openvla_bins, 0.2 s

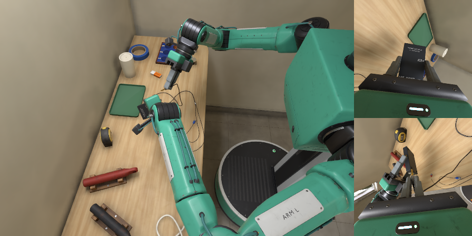R -31 -120 806, -43 86 28, 48 -5 88, 8. L -102 -32 834, -33 -11 94, -38 -89 -24, 60. Camera 1625, -1 -55 -83

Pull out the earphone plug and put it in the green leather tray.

110 123 148 151 111 125 0 121 126 135 109 123 147 115
